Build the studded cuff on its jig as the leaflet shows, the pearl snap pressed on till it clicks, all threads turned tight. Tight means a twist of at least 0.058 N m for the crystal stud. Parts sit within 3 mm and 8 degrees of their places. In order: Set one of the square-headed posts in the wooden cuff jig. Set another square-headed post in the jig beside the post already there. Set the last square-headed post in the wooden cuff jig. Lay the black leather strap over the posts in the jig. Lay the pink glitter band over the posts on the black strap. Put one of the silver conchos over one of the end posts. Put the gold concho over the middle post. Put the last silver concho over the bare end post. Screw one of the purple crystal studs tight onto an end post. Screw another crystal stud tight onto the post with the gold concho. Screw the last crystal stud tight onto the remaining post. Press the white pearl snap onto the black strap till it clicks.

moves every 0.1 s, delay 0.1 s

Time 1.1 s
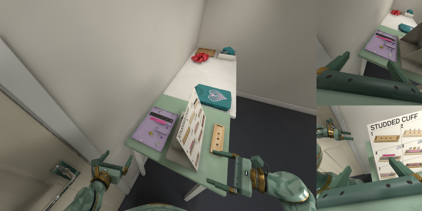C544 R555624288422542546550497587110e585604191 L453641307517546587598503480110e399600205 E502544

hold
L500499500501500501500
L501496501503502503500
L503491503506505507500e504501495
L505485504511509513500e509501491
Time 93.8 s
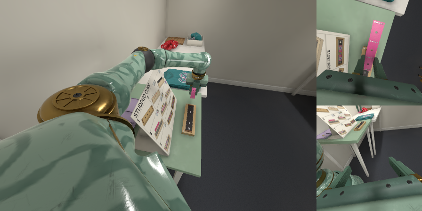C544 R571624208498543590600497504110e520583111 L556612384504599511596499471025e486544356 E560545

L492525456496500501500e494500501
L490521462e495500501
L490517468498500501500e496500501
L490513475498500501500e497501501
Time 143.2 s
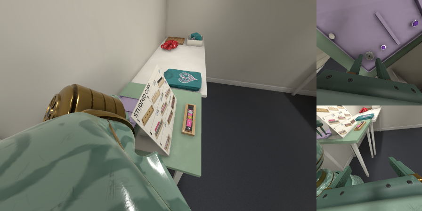C544 R571624208498543590600496504110e520583111 L452636334500600500595500531038e414594273 E560545

L499504501
L500504501
L500505501
L500504500
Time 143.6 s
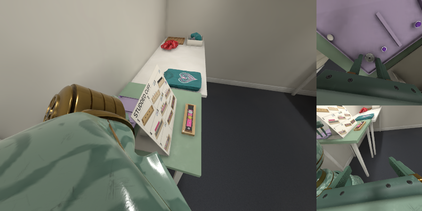C544 R571624208498543590600496504110e520583111 L451638334500600500595500531038e416595273 E560545

L500504500e506504496
L500504500
L500505500
L500500500
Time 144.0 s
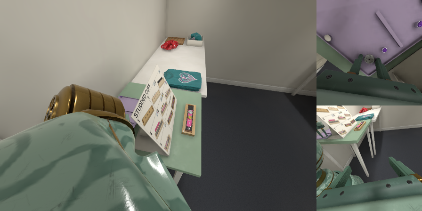C544 R571624208498543590600496504110e520583111 L452640335500600500595500531038e418596272 E560545

hold
L500500500
hold
hold
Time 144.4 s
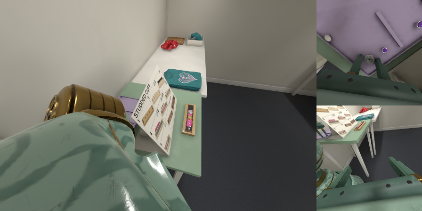C544 R571624208498543590600496504110e520583111 L452640334500600500595500531038e417596272 E560545

hold
L500500500500500500488
hold
hold
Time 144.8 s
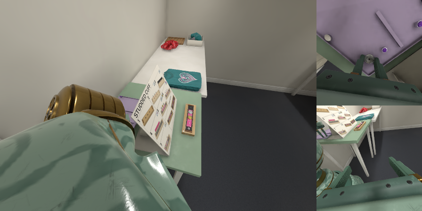C544 R571624208498543590600496504110e520583111 L452640335500600500595500531029e417596272 E560545

L500500500500500500495
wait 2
L500490501
L501481504
L503479517502504499500
L507482534504507498500e495497535
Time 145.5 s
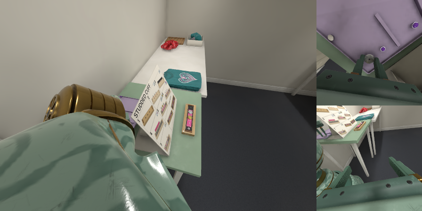C544 R571624208498543590600496504110e520583111 L452636335500600500595500531028e414594275 E560545

L511485549505509498500e504502546
L513486559505510498500e510503552
L514485564506510498500e515502553
L515484565507510498500e520501551
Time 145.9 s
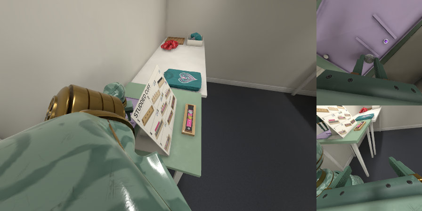C544 R571624208498543590600496504110e520583111 L456629355503600506598496519028e415593294 E560545

L516483564508511499500e523499548
L516481562508511499500e524496546
L517478561508511499500e525492544
L518475561508511499500e526487544
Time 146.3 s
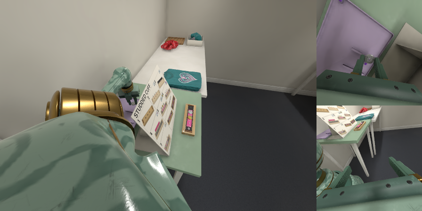C544 R571624208498543590600496504110e520583111 L463622382507599514600493502028e424592316 E560545

L518472558509511500500e525483541
L519468557509511500500e524478539
L519465555509512500500
L519463552509512500500
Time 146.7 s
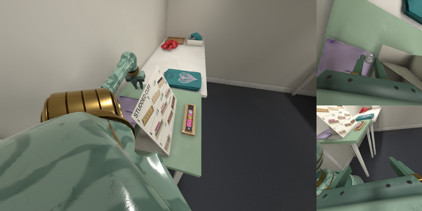C544 R571624208498543590600496504110e520583111 L472611407511597523599493485028e436583335 E560545

L518464544509510500500
L515467536508509500500
L512473526507507500500
L509477519505505500500
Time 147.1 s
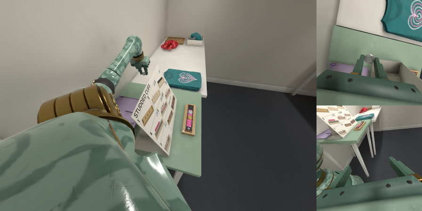C544 R571624208498543590600496504110e520583111 L480596427515594531595495469028e444569347 E560545

L508480516504505500500e511486509
L508480514504505501500
L509480513504504501500
L508480514504504500500
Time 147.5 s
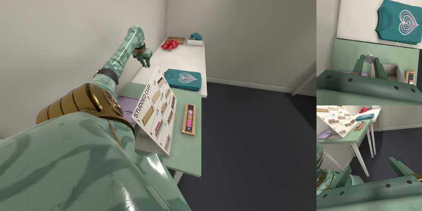C544 R571624208498543590600496504110e520583111 L483586434517592536592498462028e448561352 E560545

L506480514504504500500
L506482512503504501500
L504489507
L502496502501501500500
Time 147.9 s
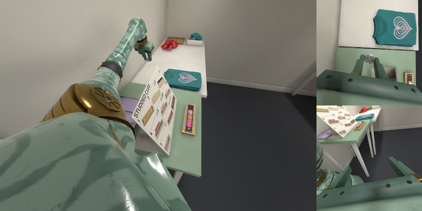C544 R571624208498543590600496504110e520583111 L487578440518590539590501456028e454555355 E560545

hold
hold
hold
L501500499
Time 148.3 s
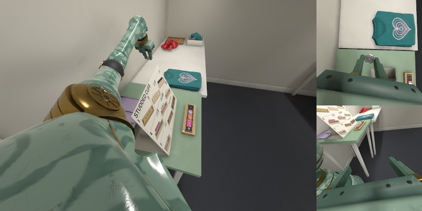C544 R571624208498543590600496504110e520583111 L487577440519590539589501455028e455555355 E560545

L505500499
L511500498
L518500497499501500500
L524500495499502501500e510497503
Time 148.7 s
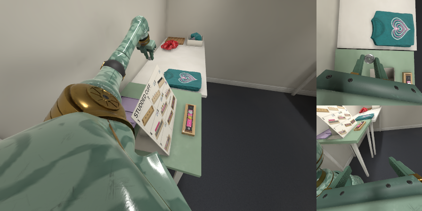C544 R571624208498543590600496504110e520583111 L491577440519590539589501455028e456555355 E560545

L531500492499503501500e510496503
L539501489498503501500e516497503
L548503485497504501500e521497503
L555505480497505501500e522497502
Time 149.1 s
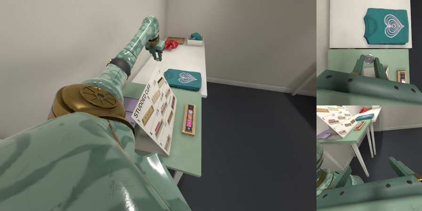C544 R571624208498543590600496504110e520583111 L505578436518591536587502451028e462554356 E560545

L559507474497506502500e523497501
L561509467497506502500e522497501
L561512462497507502500e521498500
L558516457496507502500e519496500
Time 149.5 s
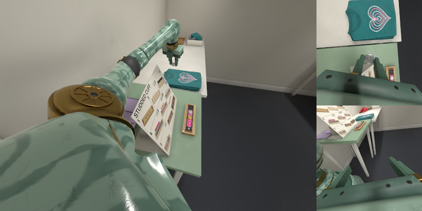C544 R571624208498543590600496504110e520583111 L531582423518593531583503444028e471553357 E560545

L555520451496507502500e517495500
L548523448496506502500e514495500
L540525447496506502500e512494500
L531527446496505503500e510494500
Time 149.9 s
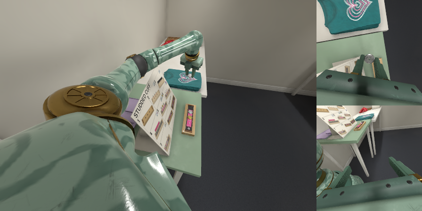C544 R571624208498543590600496504110e520583111 L553591402516595525577503436028e479551357 E560545

L523529447496504503500e508492500
L515530449496503502500e505493500
L507529453496502502500e503493500
L500529457496502502500e502493501
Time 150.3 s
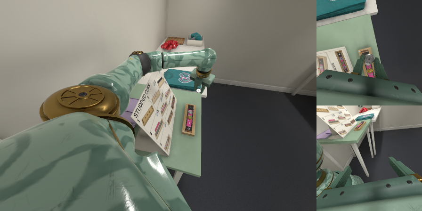C544 R571624208498543590600496504110e520583111 L562603379513597520573504432028e483548357 E560545

L495526463497501502500e500493501
L492524468497500502500e499493501
L490520474498499502500e499494501
L489516479498499501500e498495501
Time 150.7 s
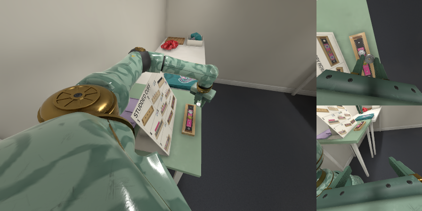C544 R571624208498543590600496504110e520583111 L559614364510598516573504432028e483545357 E560545

L491512485498499501500e498496500
L493508490e500497500
L495505494
hold
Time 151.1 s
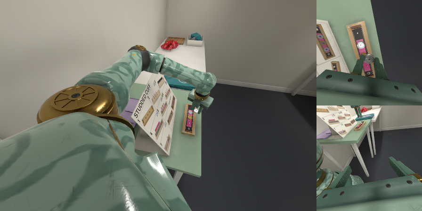C544 R571624208498543590600497504110e520583111 L556619359509598515574504432028e482543357 E560545

hold
hold
L492506502498501502500
L484513501495503503500
L480517489493505505500
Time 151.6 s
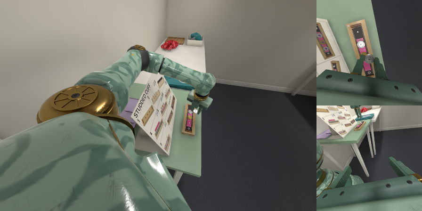C544 R571624208498543590600496504110e520583111 L554621359508599514573504432028e481543357 E560545

L481518476491507506500
L489518474492506505500
L496516479495503503500
L500509489
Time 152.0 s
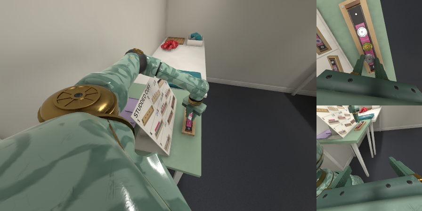C544 R571624208498543590600496504110e520583111 L547629351501600502567501426028e480546357 E560545

L500502496499501500500
hold
hold
L500500500
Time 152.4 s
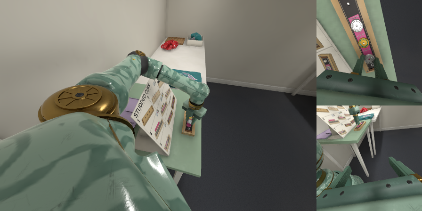C544 R571624208498543590600496504110e520583111 L547631348500600500566500425028e481548357 E560545

L500501500
L499502500
L499503500
L499504501
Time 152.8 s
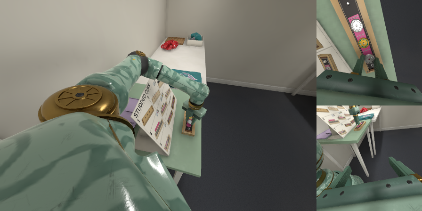C544 R571624208498543590600496504110e520583111 L547631348500600500566500425028e481548357 E560545

L500504500
L500504500
L500504500
L500504500
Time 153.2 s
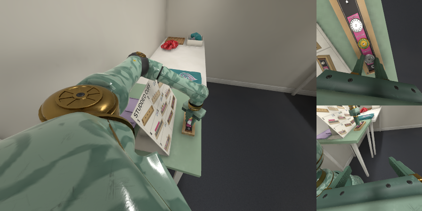C544 R571624208498543590600496504110e520583111 L547633348500600500566500425028e481549357 E560545

L500504500
L499504500
hold
hold
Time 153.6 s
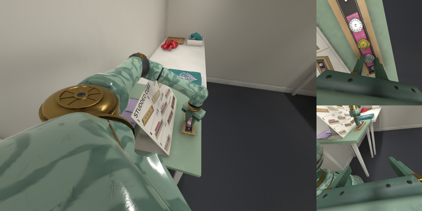C544 R571624208498543590600496504110e520583111 L547635349500600500566500425028e481550357 E560545

L500500500
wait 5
L500500500500500500510
L500500500500500500506
hold
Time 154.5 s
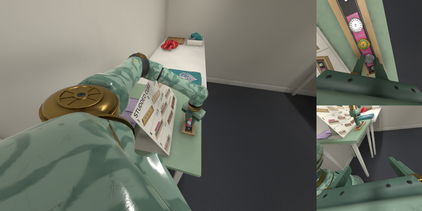C544 R571624208498543590600496504110e520583111 L547635349500600500566500425038e481550357 E560545

hold
L499496499
L499487499
L503480503501500500486
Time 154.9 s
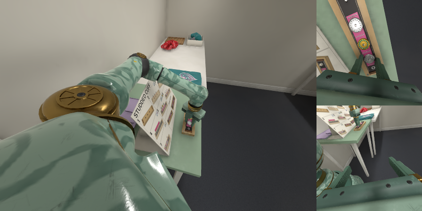C544 R571624208498543590600496504110e520583110 L546634348500600500566500425034e481549357 E560545

L509480510504501498500
L511486517507502497500
L508495522508502496500
L504501519506502497500
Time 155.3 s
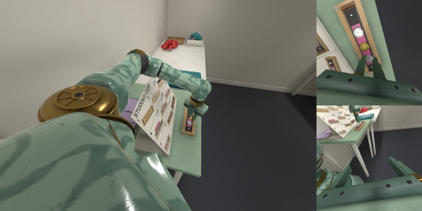C544 R571624208498543590600496504110e520583111 L550627353502600506565503424020e481546357 E560545

L501502510
L500500502
hold
hold
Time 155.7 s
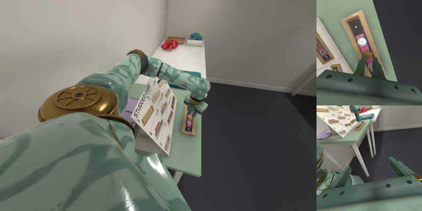C544 R571624208498543590600496504110e520583111 L551627357505599511564505423020e480547357 E560545

hold
L502497503501498499500
L505492509502495497500
L509487516502491496500e498501500
L512481523503487494500e498504500
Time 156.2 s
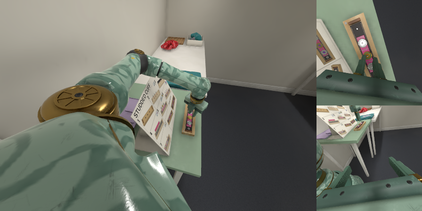C544 R571624208498543590600496504110e520583111 L552626359507599512566505425020e480546357 E560545

L513475530504483492500e497503500
L512469537504479491500e496503500
L509464543504475490500e496503500
L504460549504472488500e495504500
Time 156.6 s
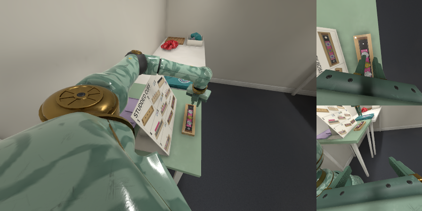C544 R571624208498543590600496504110e520583111 L557615372514597519583499444020e479548357 E560545

L497458553503469487500e493504500
L487457556502466487500e493504500
L477457557500464487500e492503500
L468459556499462486500e490503500
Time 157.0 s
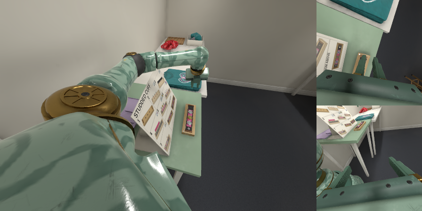C544 R571624208498543590600496504110e520583111 L557597394520593530598484487020e476549357 E560545

L459463553498461486500e491503501
L452469548497461487500e489503500
L445474544495461487500e489503500
L442481537494463488500e489504499
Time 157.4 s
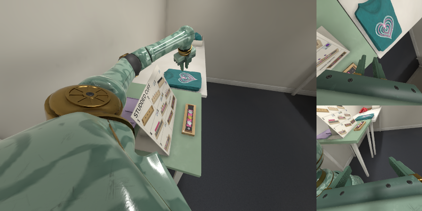C544 R571624208498543590600496504110e520583110 L540582417518591537584466542020e472550357 E560545

L443487530494466489500e490502500
L445492523493468490500e490501500
L448496517493471491500e491502500
L455499512493475493500e492502498
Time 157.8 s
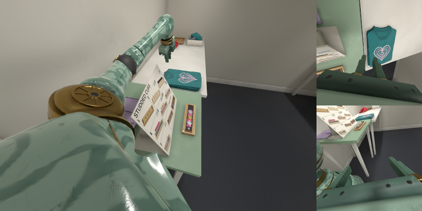C544 R571624208498543590600496504110e520583111 L516576431515592536544461581020e467551357 E560545

L462501508494479494500e493501499
L469502504495483496500e494501499
L477502502496488497500e496501500
L486501501497493498500
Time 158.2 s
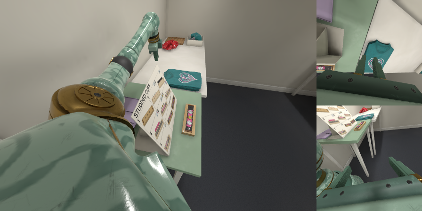C544 R571624208498543590600496504110e520583111 L499576435513594531512467594020e464552357 E560545

L494501500
L499499500500499500500
hold
hold
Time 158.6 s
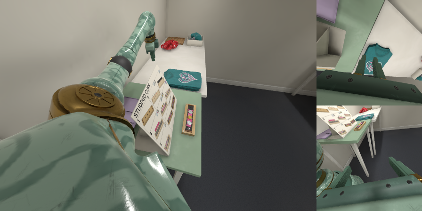C544 R571624208498543590600496504110e520583110 L495576436513595530505469595020e463552357 E560545

L499501499500500500500
L494507496499497499500
L487514493497493499500
L484516492496491499500
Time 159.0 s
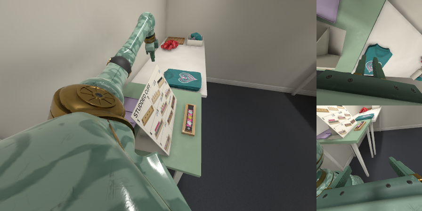C544 R571624208498543590600497504110e520583110 L494578435513595530503470595020e461553357 E560545

L483517491496491498500
L484517489496491498500
L483518487496490499500e480508493
L480524480494487498500e477514490
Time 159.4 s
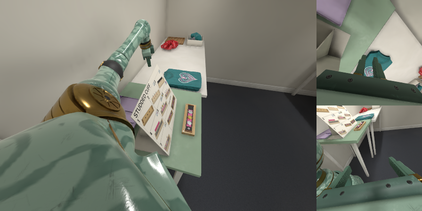C544 R571624208498543590600496504110e520583110 L487585431511596526489475596020e453556355 E560545

L477530472493484498500e471521484
L475534464492481498500e470528479
L474535457492479498500
L476536451492479499500
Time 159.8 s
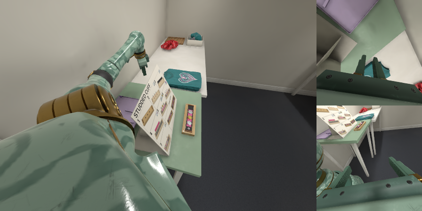C544 R571624208498543590600496504110e520583110 L478597420508598520466484593020e441565348 E560545

L479534447492480500500
L483533445492480500500
L485533443492480500500
L488532443492481501500e478518463
